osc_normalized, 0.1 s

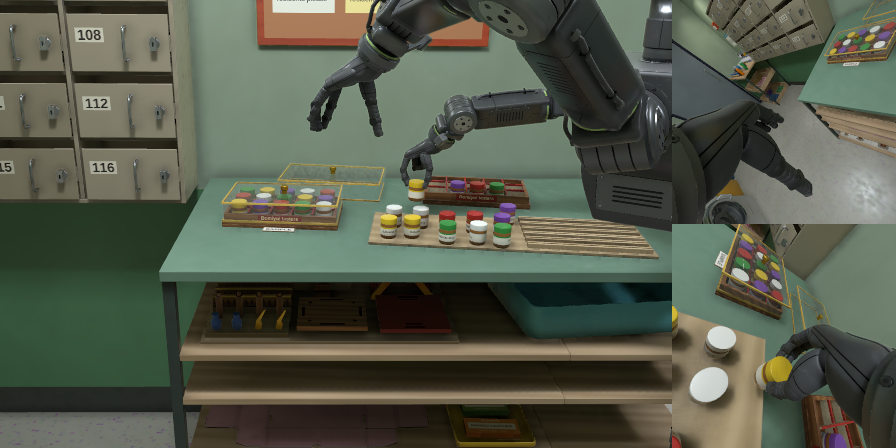R 589 -336 96, 0 0 -100, 100 -8 0, 32, tips 13 16 105, 20 60 105, 5 60 105, -8 34 51, -17 33 47. L 462 236 349, 0 0 -100, -100 0 0, 81, tips 13 10 103, 18 -89 104, 3 -90 105, -11 -90 102, -24 -88 86. Base. Camera -62 1192 581, 47 -82 -34, -87 -50 1

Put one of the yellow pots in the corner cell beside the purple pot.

[0.009, -0.148, 0.015, -0.001, -0.001, -0.058, 0.58, 0.000, 0.011, -0.006, 0.000, 0.000, 0.000, 0.000, -0.008, 0.000, 0.001, -0.001, -0.010, 0.000, 0.000, 0.000, 0.000, 0.000, 0.000, 0.000, 0.000, 0.000, -1.00, 0.000, 0.000, 0.000, 0.000, 0.000, 0.000, 0.000, 0.000, 0.000, 0.000, 0.000, 0.000, 0.000, 0.000, 0.000, 0.000, 0.000, 0.000]
